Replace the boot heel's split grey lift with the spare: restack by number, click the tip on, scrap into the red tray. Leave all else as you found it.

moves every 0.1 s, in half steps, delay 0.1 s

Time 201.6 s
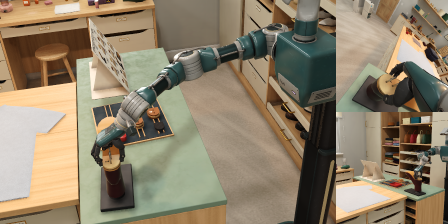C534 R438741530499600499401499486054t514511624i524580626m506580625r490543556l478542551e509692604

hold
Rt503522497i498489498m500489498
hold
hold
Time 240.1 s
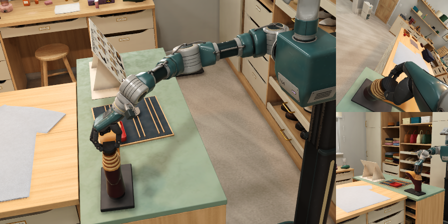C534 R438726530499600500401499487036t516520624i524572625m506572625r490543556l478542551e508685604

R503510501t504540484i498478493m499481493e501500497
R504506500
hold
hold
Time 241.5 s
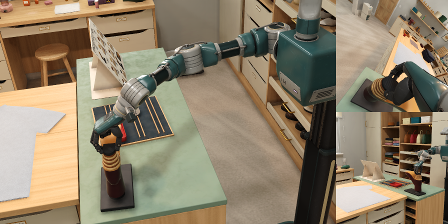C534 R438729530498600499401498487035t517520624i524571625m505570624r490543556l478542551e508686604

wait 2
R503528501
R503518501
R503508501
R504500500
R504496500
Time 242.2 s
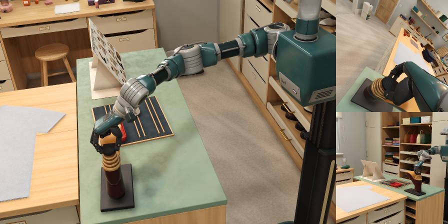C534 R438728530499600499401499487035t517520624i524571625m505570624r490543556l478542551e508686604

R504494500
R504492500
R504490500
hold
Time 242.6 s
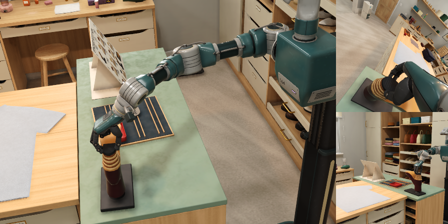C534 R438728530500600500401500487035t517520624i524571625m505571625r490543556l478542551e508685605

Ri497479494m500481492
hold
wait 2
R504490500t501522495i499489498m500490497
Rt500501500i501500500m500499500
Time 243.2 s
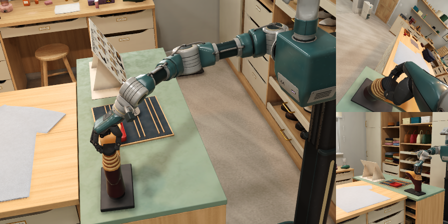C534 R438728530499600500401499487035t517520624i523571625m505571625r490543556l478542551e508685605

Rt500499500i500501500m500501500
Rt500499500i500502500m500501500
Rt500499500i499502500m500502500
Rt500498500i500502500m500502500
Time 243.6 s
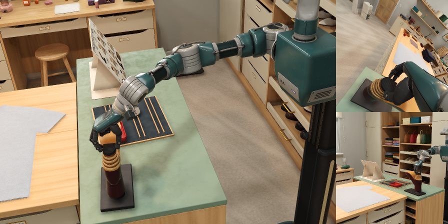C534 R438726530499600499401499487040t517518624i523573626m505573625r490543556l478542551e508685605

Rt500493500i500507500m500508500r500498504l501498502
Rt499489500i500513500m501513500r500499504l500499502
Rt499488500i500515500m501515500r500498507l500498505
R504498500i500508500m501509500l500500504
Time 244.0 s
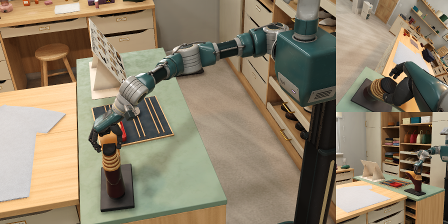C534 R438727530499600500401499487060t516509625i523584626m505584626r490542559l478541553e508685605

R504488500r500499505l500500502
R504474502r500500502l500500502
R505462520r500500502
R506460545
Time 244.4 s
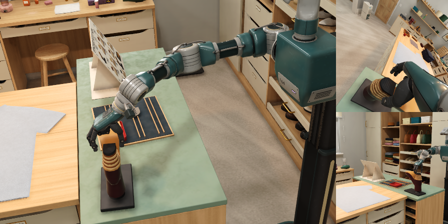C534 R438724531499600500401499487071t515503625i523590626m506590626r490540565l478540557e508683606

R506470576l501500501e490488579
R507486599l501500501
R508496612
R508498612500498500500l500499501
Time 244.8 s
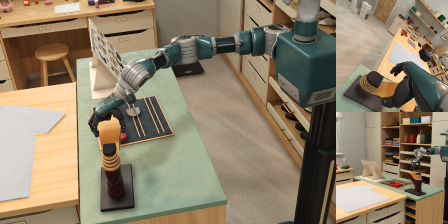C534 R438719547499600499401499487072t515503625i523589626m506590626r490540566l479540559e506683626

R508500610
R510498609501498497500
R510496609e524502593
R508498610502498499500e530500592
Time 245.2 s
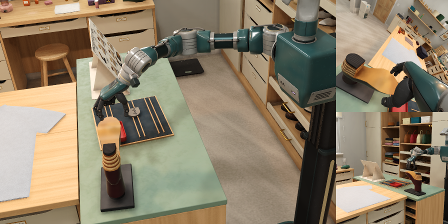C534 R439718568499600499401499486072t515503625i523589626m506590626r490540566l478539559e509684642

R507498611e533496588
R507502611
R508506610500498500500
R508512605
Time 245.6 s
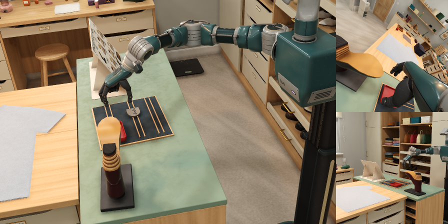C534 R440719591499600500401499485072t515503625i523589626m506590626r490540566l478539559e516684661

R508536601500496500500
R506552595500496500500
R505566588500494500500
R504570584500494500500e541510545
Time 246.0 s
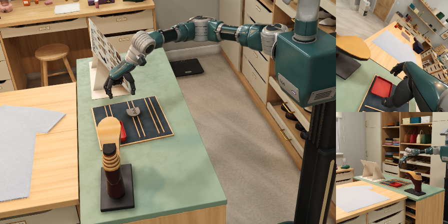C534 R441727615499600499402499483072t515503625i523589626m506590626r490540566l478539559e528688678

R506572583500494500500e542504542
R506572583500496500500
R506574583500496500500
R505574581500494500500
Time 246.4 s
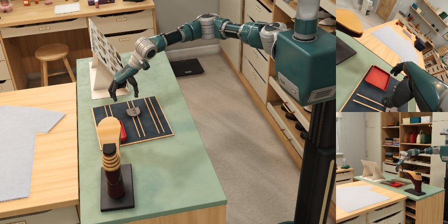C534 R442740630500600499402499479072t515503625i523589626m506590626r490540566l478539559e534688684

R505572581500494500500
R506572583500494500500
R506572583501494502500
R505572581501494502500
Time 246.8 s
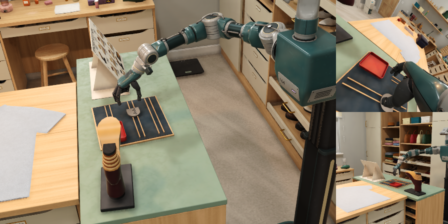C534 R443758650500600499403500474072t515503625i523589626m506590626r490540566l478539559e541691690

R504568568
R504564549500498500500
R504550526500498500500
R503534510
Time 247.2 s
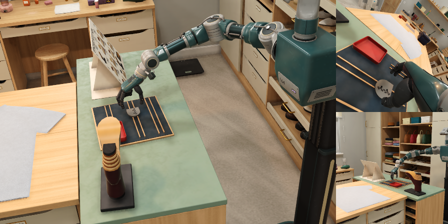C534 R443770662500600500404500472072t515503625i523589626m506590626r490540566l478539559e542694689

R502514499
R503504498
hold
hold
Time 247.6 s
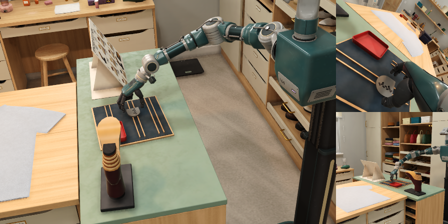C534 R443775664500600500404500471072t515503625i523589626m506590626r490540566l478539559e541696689

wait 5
R504496495
R503496493
hold
hold
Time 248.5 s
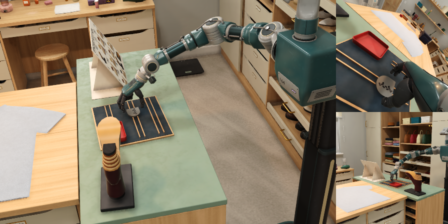C534 R443775663500600500404500471072t515503625i523589626m506590626r490540566l478539559e541696689

hold
R503508498500502500500
R505518497
R505524497500502500500
R503518498
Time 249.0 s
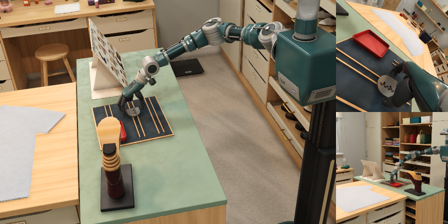C534 R443778663500600499404500472072t515503625i523589626m506590626r490540566l478539559e541697688

R503510498
R503502498
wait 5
Rt500504500i500497500m500495500
hold
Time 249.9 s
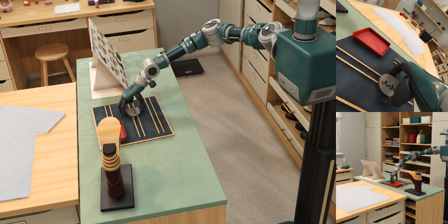C534 R443780663500600499404500472071t515503625i523589626m506590626r490540566l478539559e541698687

Rt499504500i500497500m500495500
Rt499504500i500497500m500495500
Rt500504500i500497500m500495500
Rt500504500i500497500m500495500
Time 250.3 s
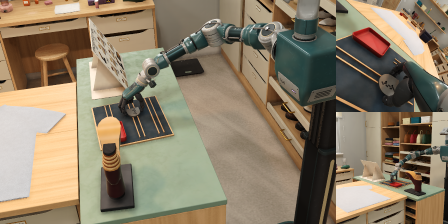C534 R443780663500600499404500472062t515508625i523586626m506584626r490540566l478539559e541698687

Rt500499500i501496500m500499500
hold
Ri500496500
Ri500495500
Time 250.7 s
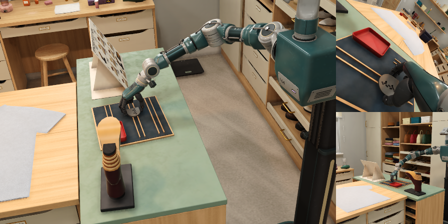C534 R443780663500600499404500472058t515508625i524581626m506581626r490540566l478539559e541698687

Ri500499500
Rt501508500i500498499m500496499r500500499
Rt501517499i499494499m500492498r500500497l501501498
Rt501522498i499490499m500490498
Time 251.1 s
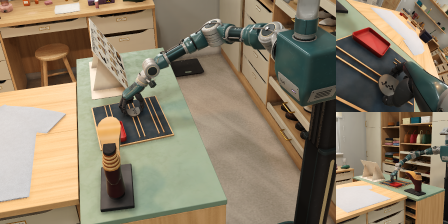C534 R443780663500600499404500472056t515509625i524580625m506580625r490540565l478539559e541698687

Ri499490499r500500497l501501497
Rt501521497i499488498m500489497r500500497
Rr500500497l500500498
Rm500489498r500500497l500500498
hold
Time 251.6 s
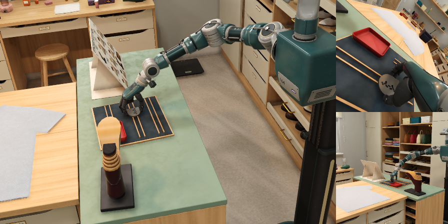C534 R443780663500600499404500472054t515509624i524579625m506579625r490540561l479540555e541698687

R503492498t501522497i499490499r500501497l500501498
R503482498
R502464492501502502500l500501498
R500444484501504502500r499501498l500501498
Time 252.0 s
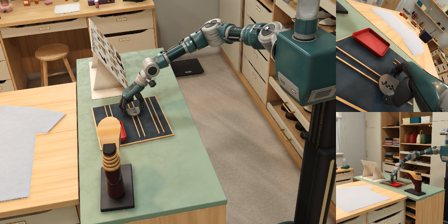C534 R443778663500600499404500472054t515510624i524579625m506579625r490541558l478541553e541696688

R488446461500510500500e487482494
R471468429500520500500
R460490403499526498500r500502499
R457498395500528500500
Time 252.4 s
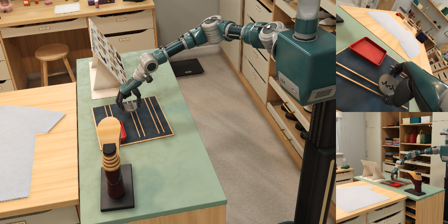C534 R440770656499600499402499480054t515510624i524579625m506579625r490542556l478542551e538694687

R457498399500528500500
R459498398500528500500
R462498406500528500500
R465500416501524502500
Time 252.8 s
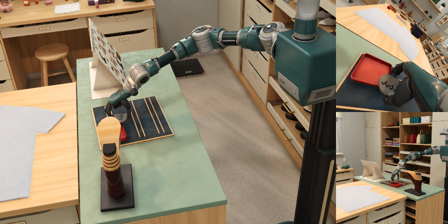C534 R430770635500600499400500499054t515510624i524579625m506579625r490543556l478542551e527699673

R476504437501518502500
R486512462501510502500
R497512483
R502506496500502500500
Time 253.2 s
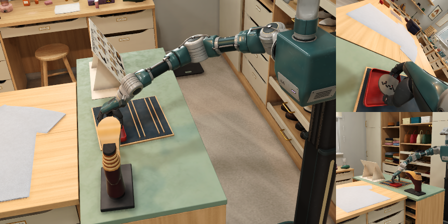C534 R424772621499600500401500513054t515510624i524579625m506579625r490543556l478542551e520703660

hold
R503498498
hold
hold
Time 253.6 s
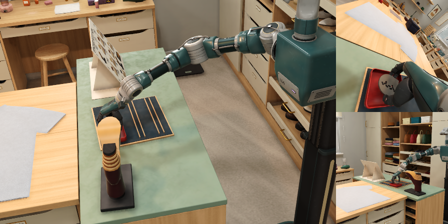C534 R424772621500600499401500514054t515510624i524579625m506579625r490543556l478542551e519703660

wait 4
R503498501
hold
hold
hold
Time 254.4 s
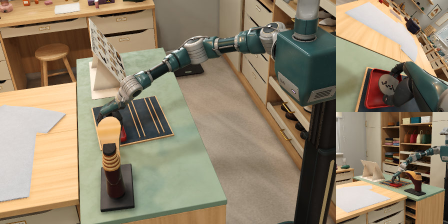C534 R424772621500600499401500513054t515510624i524579625m506579625r490543556l478542551e520704660

R504504502
R504514507
R504526507
R503532501
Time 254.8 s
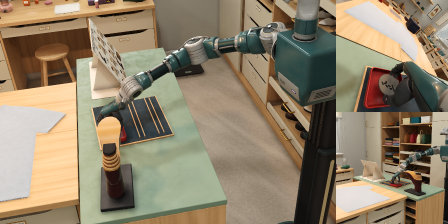C534 R424775622500600499401500514054t515510624i524579625m506579625r490543556l478542551e520705660

R503528498e497508488
R503516498
R503504501
hold
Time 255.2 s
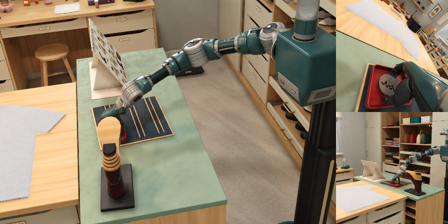C534 R424779622500600499401500513054t515510624i524579625m506579625r490543556l478542551e519706658

R504500500
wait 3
Rt501511500i500495500m500494499
Rt500501500i500499500m500499500
Rt500499500i500501500m500501500
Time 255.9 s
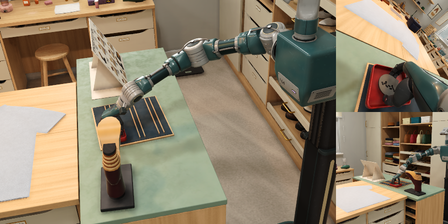C534 R424780622499600499401499513055t515509624i524579626m506579625r490543556l478542551e520706658

Rt500499500i500502500m500502500
Rt500499500i500503500m500503500
Rt500498500i500503500m500504500
Rt500498500i500503500m500504501
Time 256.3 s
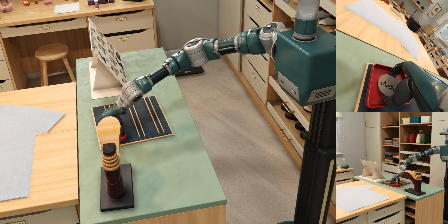C534 R424780622499600499401500513060t515506624i524582626m506581625r490543556l478542551e520706658

Rt500498500m500504501
R503494498m500504501
R503484498
R503460498m500502500
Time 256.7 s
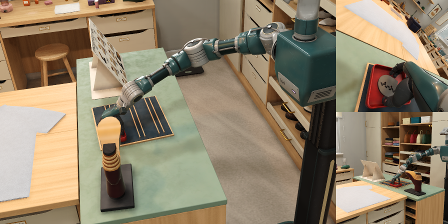C534 R424779622500600499401500513065t515505624i524584626m506585626r490543556l478542551e520705659

R504434500t500501500i500501500r500499502l500499501
R518414503500494500500t500503500r500496503l500500503
R536406509500484500500r500499505l500499504
R554416516500476500500r500499504l501497504
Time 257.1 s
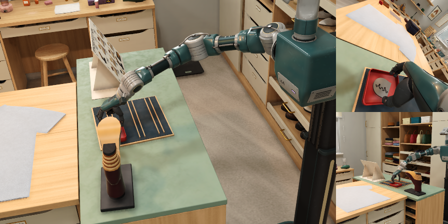C534 R426766623499600499401499511064t515506624i524585626m506586626r490541558l478541553e520701663

R563434518500474500500t500501500r500501505l501498505e540462569
R559456516502476499500
R541472510502482499500r500500503
R523484503499488498500l500500501
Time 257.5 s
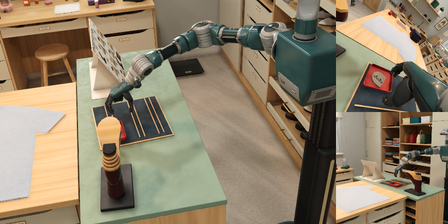C534 R437753627499600500400499494063t515508624i524585626m506586626r490541564l479539558e528694677

hold
Rr500499501
R504498500
R504498500r500500501
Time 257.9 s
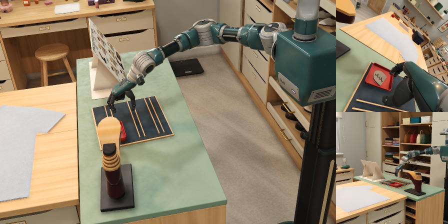C534 R438752627500600499400500491063t515508624i524585626m506586626r490540565l478539559e530693679

hold
hold
hold
hold
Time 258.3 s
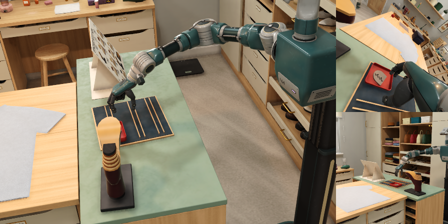C534 R439752627500600499400500491063t515508624i524585626m506586626r490540566l478539559e530693679

hold
hold
hold
hold
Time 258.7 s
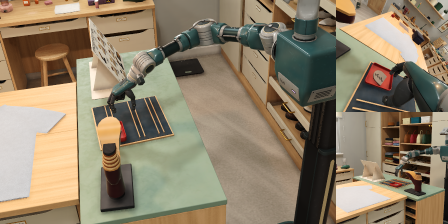C534 R439752627500600499400500491063t515508624i524585626m506586626r490540566l478539559e530693679

done
